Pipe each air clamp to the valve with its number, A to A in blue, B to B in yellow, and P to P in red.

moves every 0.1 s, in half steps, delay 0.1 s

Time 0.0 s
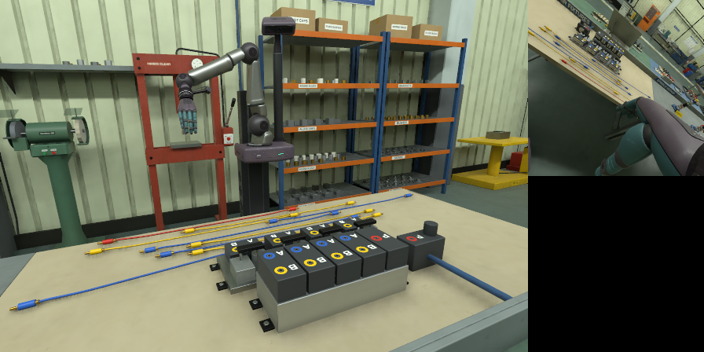C514 R421523554500600500529500404096t515488623i521606624m504606625r487607622l472604602e482437614

hold
B503499501
B512496502
B525493505
B538489507
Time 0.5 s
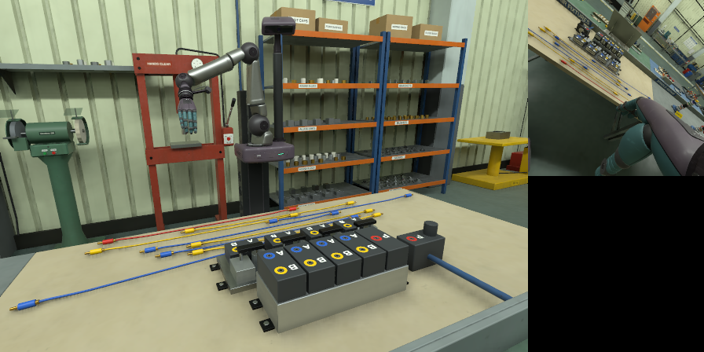C514 R421522550500600500530499405096t515488623i521606624m504606625r487607622l472604602e482437609

B548486509
B555483510
B560482512
B563482513
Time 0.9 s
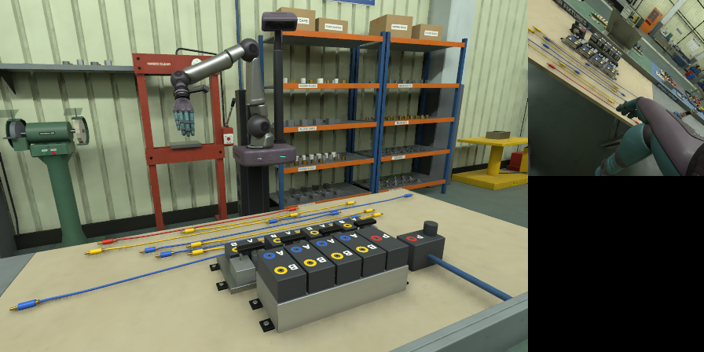C514 R424523524500600500533500405096t515488623i521606624m504606625r487607622l472604602e483437586

B563482512
B560483511
B555484511
B547486510
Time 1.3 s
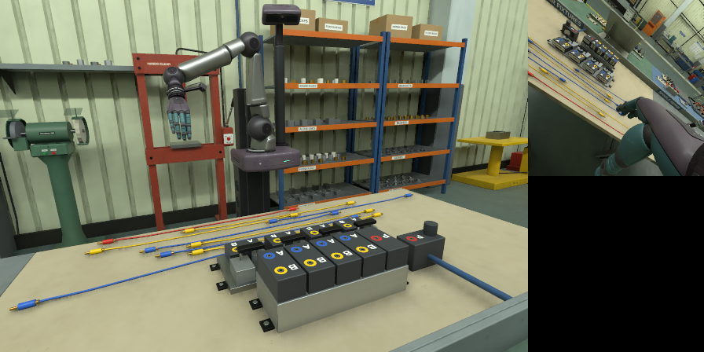C514 R428523495500600500536500407096t515488623i521606624m504606625r487607622l472604602e485437560

B537489507
B525492505
B513496502
hold
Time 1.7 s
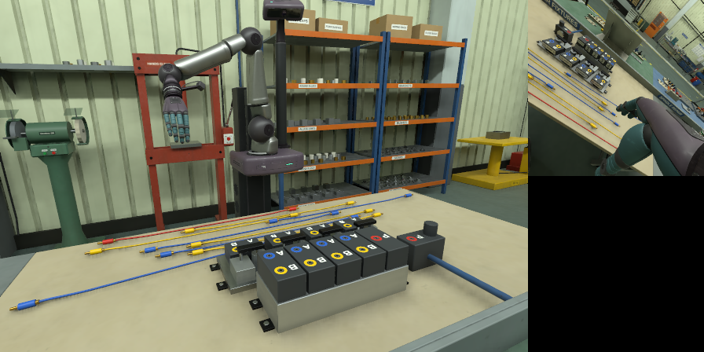C514 R431523481500600500537500407096t515488623i521606624m504606625r487607622l472604602e486437547

hold
hold
hold
hold
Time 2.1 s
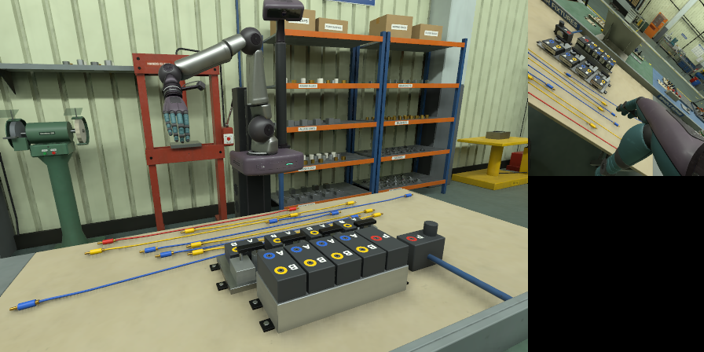C514 R431523482500600500537500407096t515488623i521606624m504606625r487607622l472604602e486437548

R500500500
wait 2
R500498500
R500488500e500488500
R500470500e500470500
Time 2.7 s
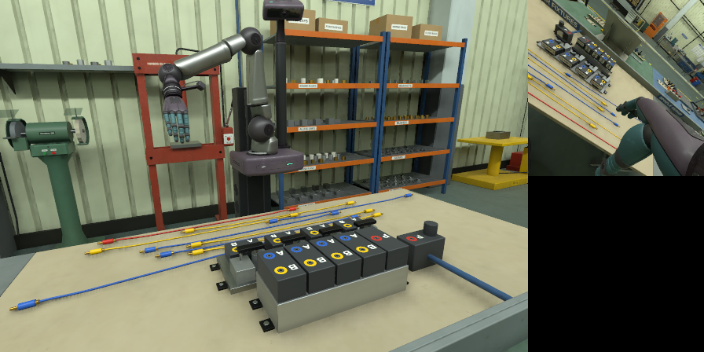C514 R431523482500600500537500407096t515488623i521606624m504606625r487607622l472604602e486437547

R502452500e502454500
R502442502e502446500
R502444502e500444500
R500454502e498450500
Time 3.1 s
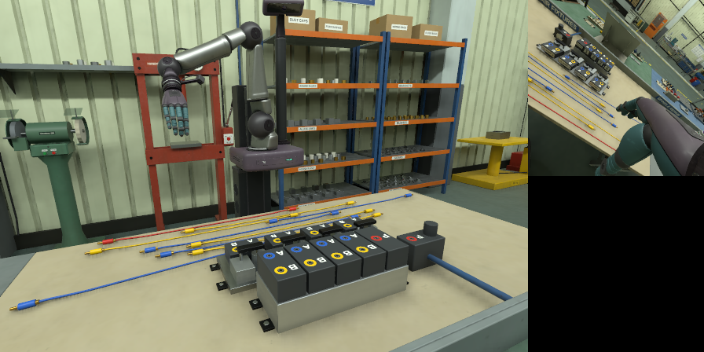C514 R431515482500600500537500407096t515488623i521606624m504606625r487607622l472604602e487429547

hold
R500490500
hold
hold
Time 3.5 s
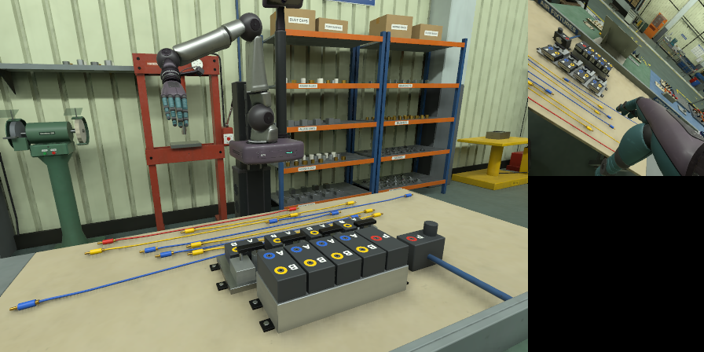C514 R431511482500600500537500407096t515488623i521606624m504606625r487607622l472604602e486425547

Rm500499500
Ri498500500m500485500r500492501l500499501
Ri496500500m500453485r500462496l502480507
Ri495500500m501445465r502437471l505448498
Rm502458453r502447450l507438471
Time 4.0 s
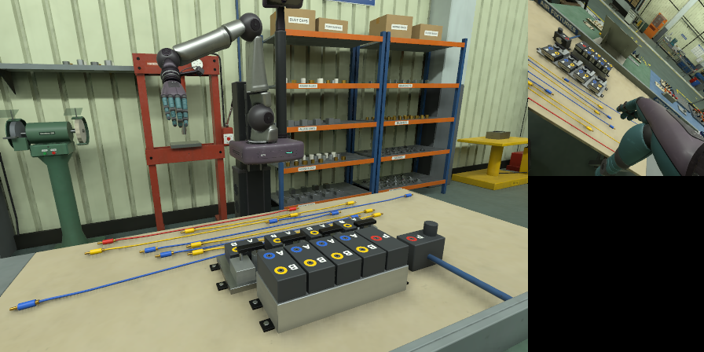C514 R431510482500600500537500407086t515488623i518605624m504572618r487581621l473592608e486425547

Ri498500500m502482464r502474451l505459452
Rm501495483r501495473l502486462
Rm501499495l500500482
hold
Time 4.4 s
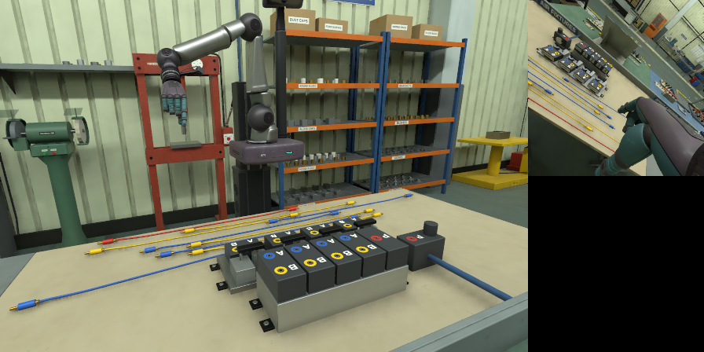C514 R431510482500600500537500407072t515488623i516605624m506543575r490540568l478538563e486425547

R493506495t500511501i500489501m500500499r500501498l501501498
R480522485r500501499
R464544470499500504500t500513500i500487500
R450570456496500510500t500510496i499487489
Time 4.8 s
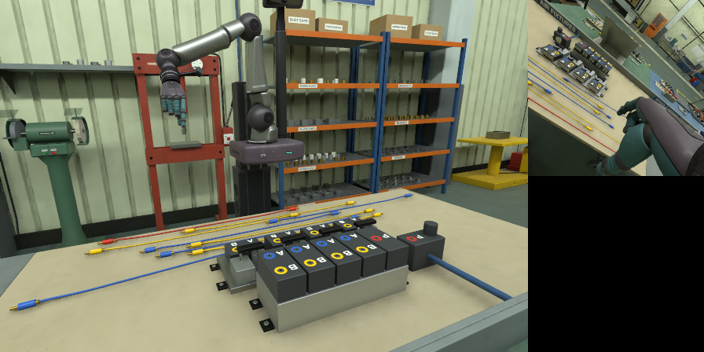C514 R429512481500600500537500407056t515498624i516595625m506544574r490540566l479539560e483426545

R439588448493500517500t500512490i500486484
R434600443490500523500t501512484i501489485
R430602442487500528500t501510486i502490492
R430604441487500530500t501511491i502490497
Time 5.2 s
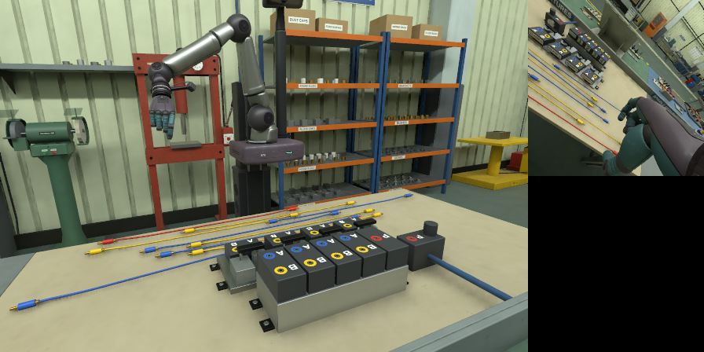C514 R419527471491600496537500407032t516513612i516577609m506544574r490540566l479539560e471430536

R430604442487500532500t500510497i501489499
R430606442487500532500t501512499i500495500
R432606443487500532500i500496500
R430606441487500532500t500503498i501493497m500500499r500500499l500500499
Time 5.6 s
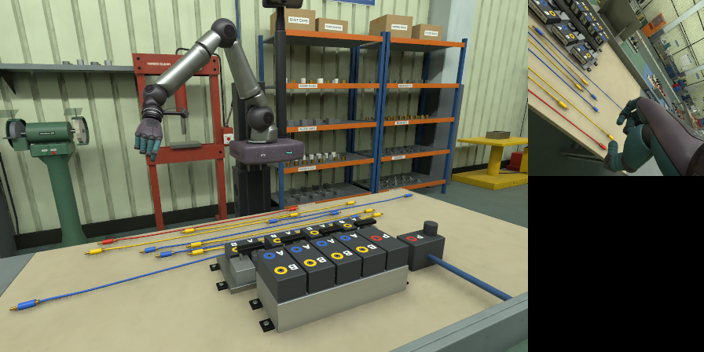C514 R406544461474596489538500407014t517526606i517567608m506543574r490540566l479539560e458437528

R430604442487500532500t500497500i500498500m500501500
R430604442487500532500t500499501m500500501
R439592450489500529500t500502500i500498500m500500501
R455570463493500521500t501514495i502487494m500500497r500500498l500500498
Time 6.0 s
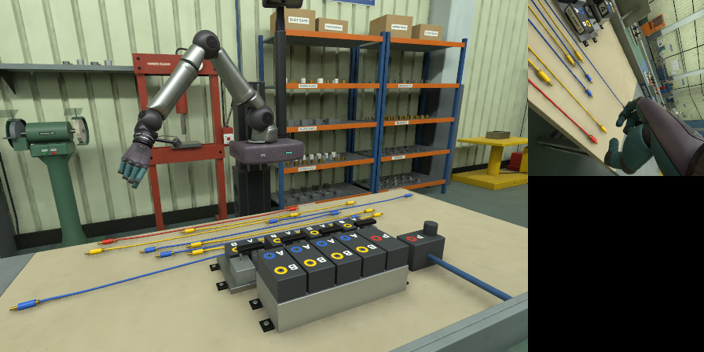C514 R394562451458589483538500407012t517527607i518564607m506544574r490540566l479539559e441450525

R475556476496498514500t501504499i501497499m500500499r500500501l500500501e414568543
R483538481494498511500t500498501i499505502m500500501r500500501l500500501e397578589
R480530485495500509500m500500502e391594613
R474520484492500511500
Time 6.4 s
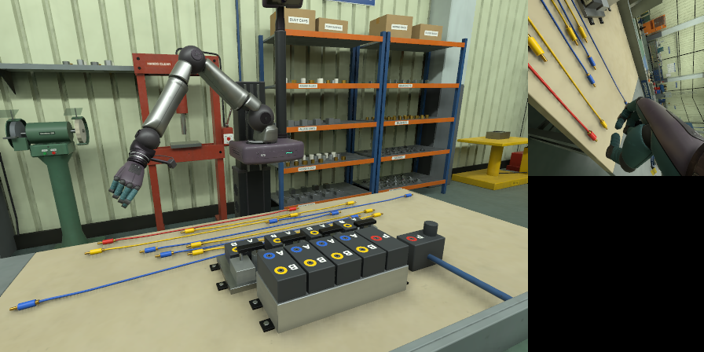C514 R389572446450585480538501408006t518532605i518562607m506543574r490540566l479539559e425462535

R475522482494502511500
R468540475494500511500
R463564468494500511500
R464572470495500509500e457614505
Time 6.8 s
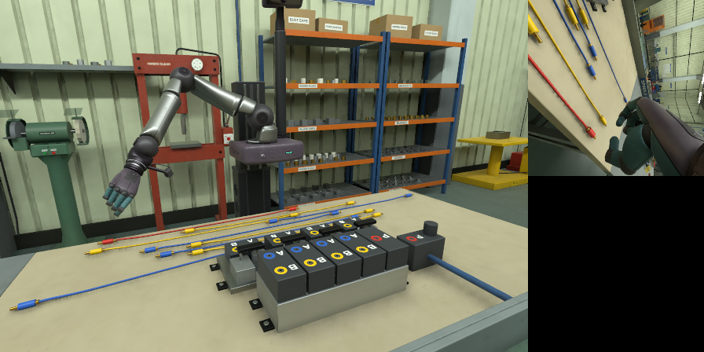C514 R383577442445581478538501407010t517529606i518565608m506544574r490540566l479539560e414479544

R475566478e470592497
R488542488e485554492
R497522495e492528497
Re498510500
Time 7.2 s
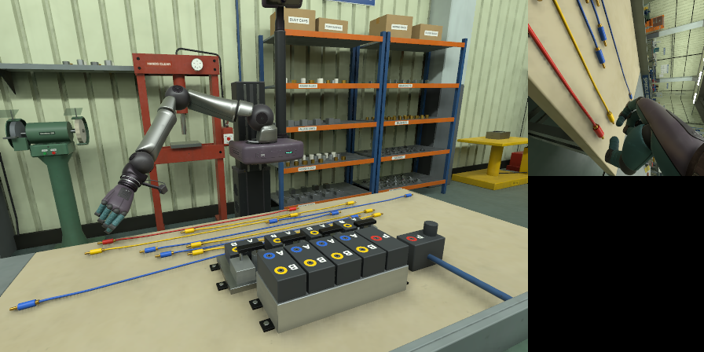C514 R379587439443579477538500407010t517529606i518565608m506544574r490540566l479539560e410491544

hold
hold
hold
hold
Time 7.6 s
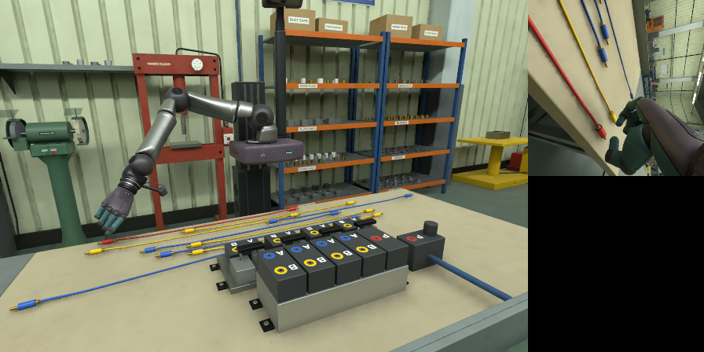C514 R379588438443579477538500407010t517529606i518565608m506544574r490540566l479539560e410492544

hold
R504498501
hold
hold
R502498502
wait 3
R502514500500502500500
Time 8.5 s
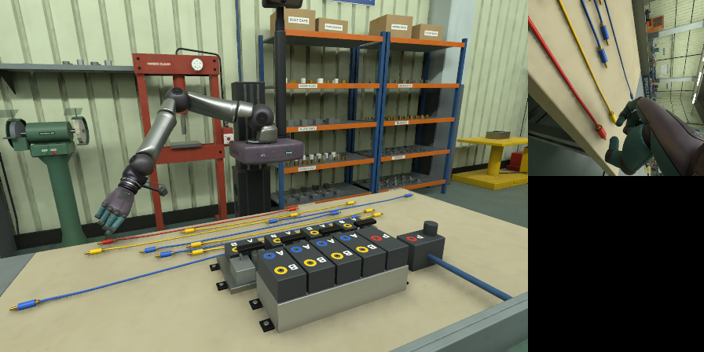C514 R379588439443579477538500407010t517529606i518565608m506544574r490540566l479539560e410491544

R502528502500504500500
R500542502
R500542502500504502500e491546505
R502536502e493538503
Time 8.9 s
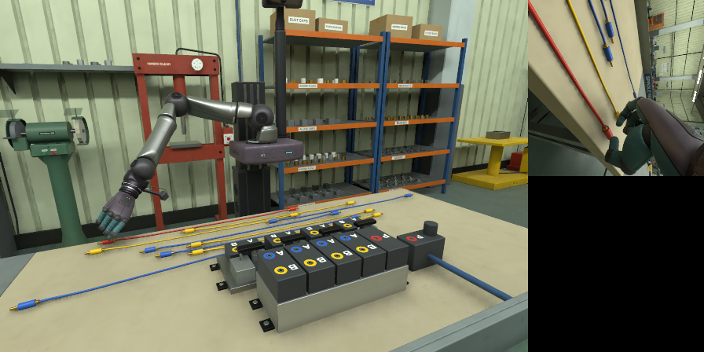C514 R379593439442579478536500407010t517529606i518565608m506544574r490540566l479539560e409498545

R502526500
R502516500
hold
hold
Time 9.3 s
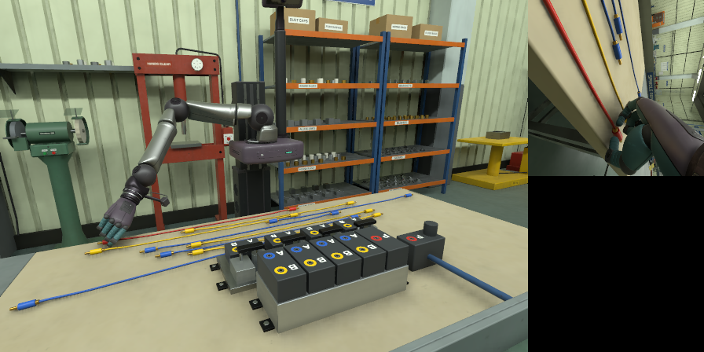C514 R379597439442578478535500406010t517529606i518564607m506544574r490540566l479539560e408502545

hold
Rt500505501i500496501
hold
Ri501495500
Ri501495500
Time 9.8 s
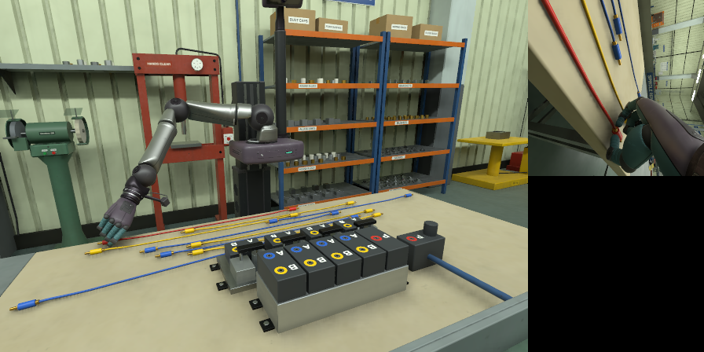C514 R379596438442578478535500406004t517534607i518562608m506544574r490540566l479539560e408502545

Rt501501500i501495500
Rt501498499i500500501
Rt502509494i502490494m500500498r500500499l500500499
Rt503521486i504480486m500500497r500500497l501500497
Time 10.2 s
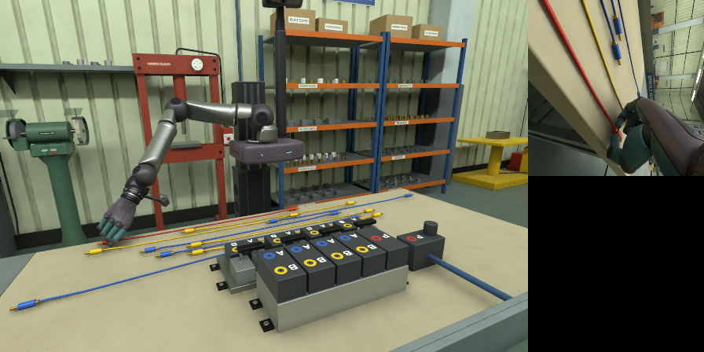C514 R379597438442578478535500406002t518534605i519559607m506544574r490540566l478539559e408502545

Rt504529479i506474479m500500497
Rt504528480m500500497r500500497
Rt504529478i506472478m500500497r500500497l501500498
Rm500500497l500500498
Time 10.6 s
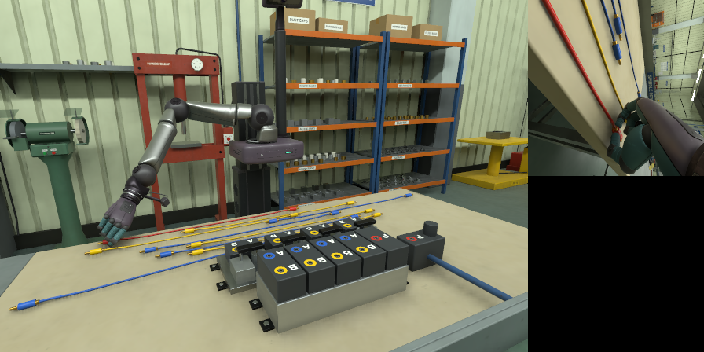C514 R379597439442578478535500406001t518536606i519560607m506544570r490540562l479539556e408502545

Rm500500497r500500497l500500498e501496492
Ri507471477m500500497r500500497l500500498
R500500500
R500496500m500500497r500501497l500501498
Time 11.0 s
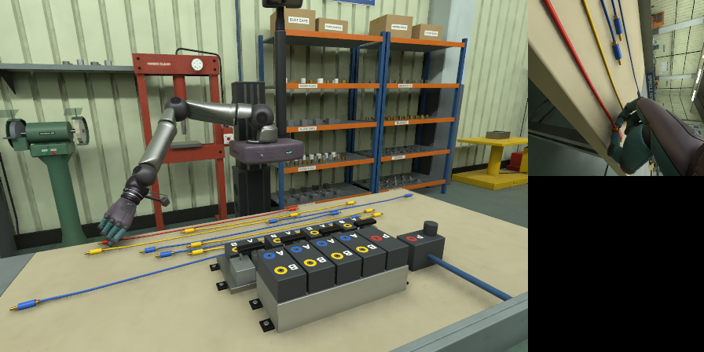C514 R379596439442578478535500407001t517536606i518560608m506544566r490540559l479539554e409501544

R500486500
R502476502
R504460503500500498500t504525481i507473479m500501498r500501499l500501498
R502446502499502496500t503521485i505476483m500501497r500501498
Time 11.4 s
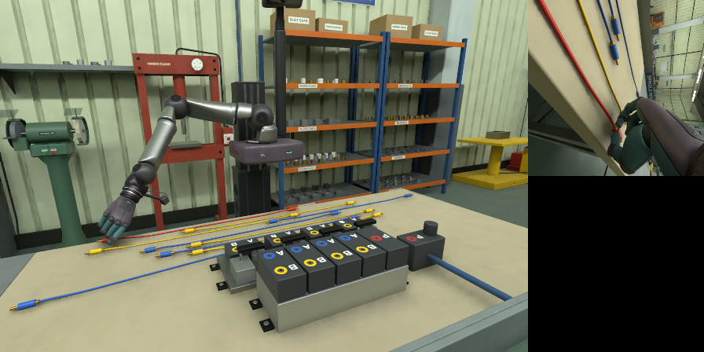C514 R379594439442579478535500406001t518536606i518560608m506544564r490541557l478541552e409497544

R504434501500504488500t502517488i504479486l500501498
R508432499499510478500t501513491i503483489m500501498r499501498
R512432498499514467500t501513492i503485490m500501500l500501499
R517436497498516461500r499502500l500501500
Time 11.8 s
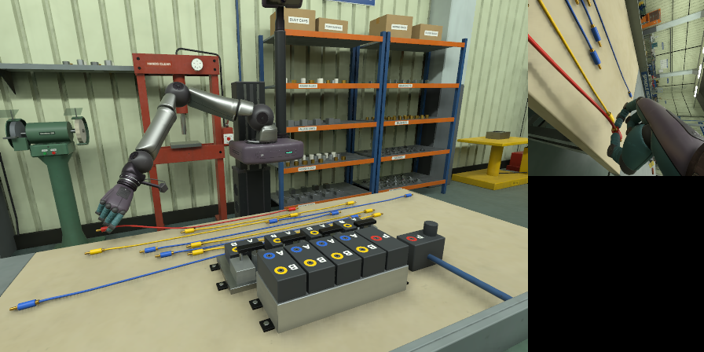C514 R380583439450584480531496405002t517535606i519559608m506545561r490542555l478542550e414482539

R519436497496518461500
R521438497496518461500
R523440497497516465500
R525442496498512471500
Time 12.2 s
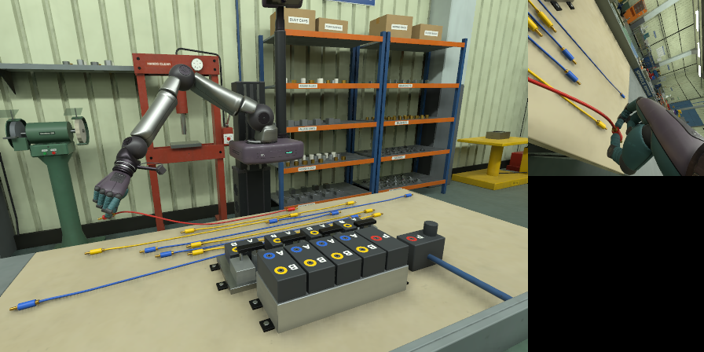C514 R384573438468593482520488403002t517535606i518558608m506546561r490543555l478542550e422468532

R523452497499508482500
R516470499500504490500
hold
hold
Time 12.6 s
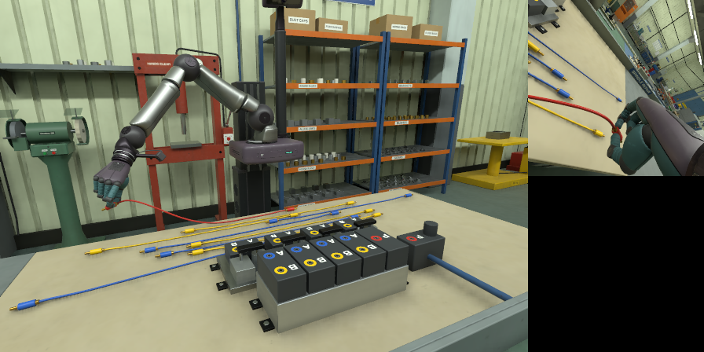C514 R387568438476595483515486402002t517535606i518558608m506546561r490543555l478542550e427463529

hold
R527496498500500498500
R554494494
R589490490499504492500
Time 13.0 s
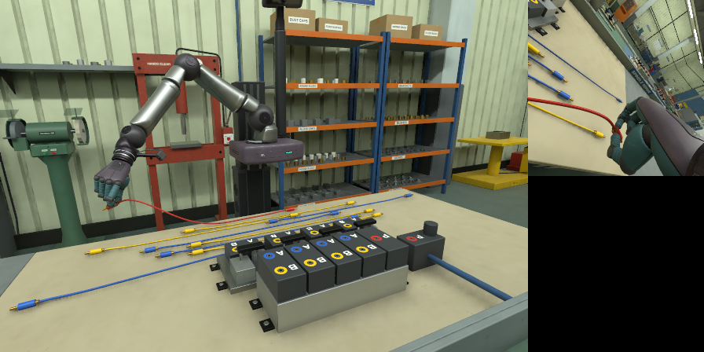C514 R390567437476596483515486402002t517535606i518558608m506546561r490543555l478542550e427461529

R609488489498506486500e517476511
R625486487497508479500e514478512
R632486486497510477500e508484515
R636486487497510477500e499494520
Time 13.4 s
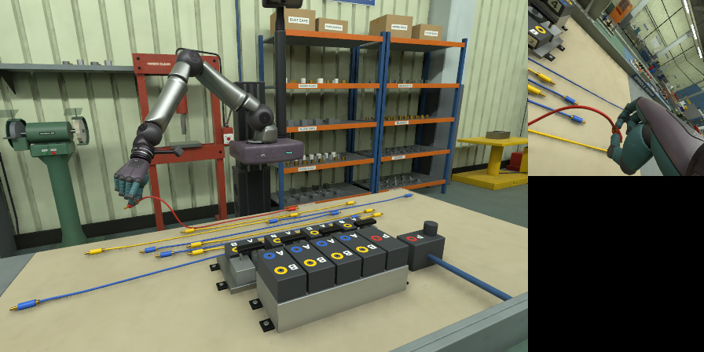C514 R410565435485597483510484402002t517535606i518558608m506546561r490543555l478542550e430458532

R636486485497510477500t502517490i504482487m500499501l501499501e488506524
R636486485497510477500t503520488i505480485e474522526
R636486485498510475500m500500501e464538525
R636486487498510475500e456554521
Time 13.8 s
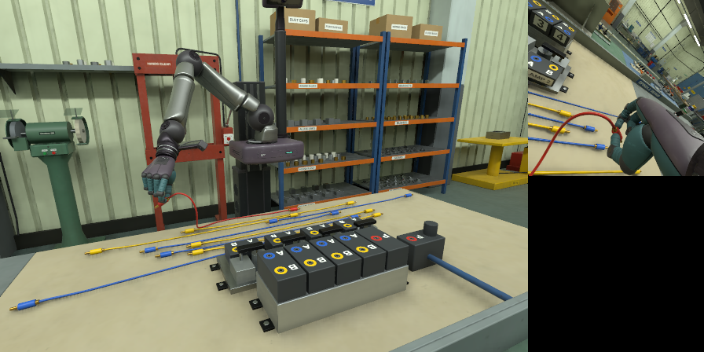C514 R433563432497598482501482402002t517535606i518558608m506545562r490543555l478542551e426461536

R636486487497510477500t503523485i505478482e456562511
R636484485496510477500
R634484485496510477500
R634484485496510477500t504525483i506475479
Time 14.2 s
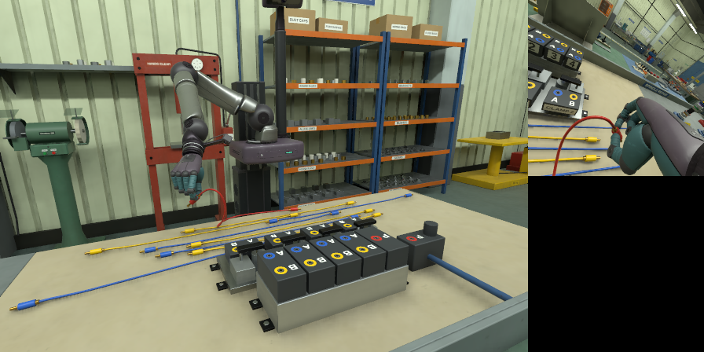C514 R456561429509598480493481402002t517535606i519558608m506545563r490543555l478542551e419471536

R636486485496510477500e481564454
R636486485497510477500t503522487i504478483m500500498r500501499l500501499e487566443
R636486485497510477500t502518490i504482487m500501498r500501498e494566432
R636486485497510477500t502514493i503485490m500500499r500500499e506562422
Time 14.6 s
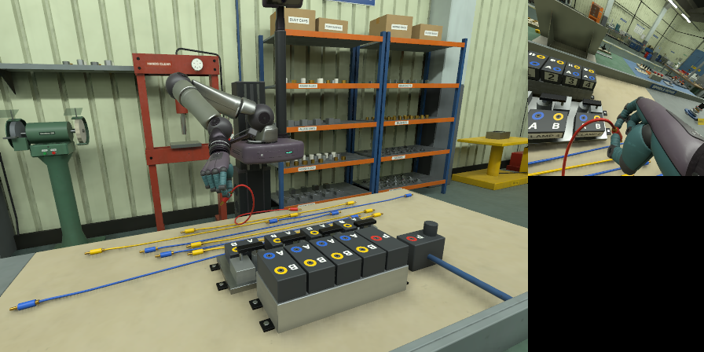C514 R479559426520595478484481403002t517535606i519558608m506546561r490544555l478542550e417482527

R636486485496510477500e515558415
R636486485496510477500e524556411
R636484485496510477500e533554406
R636486487498510475500e546552402
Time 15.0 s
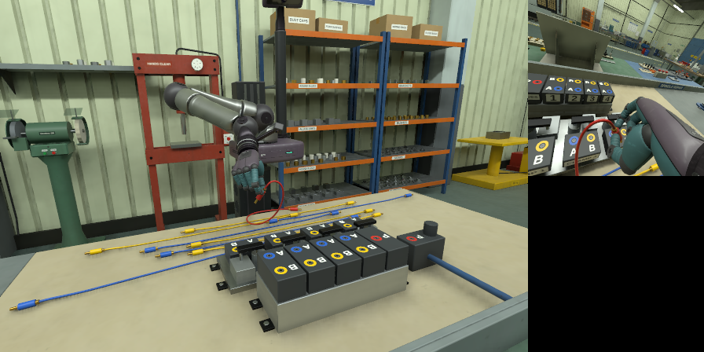C514 R502556423531591474476481405002t517534606i518558608m506545561r490544555l478543550e420491513

R636486487498510475500e554550401
R634486487497512477500m500500501r500500501l501499501e562550400
R634486485497512477500e572546402
R636486487496510477500e577546407
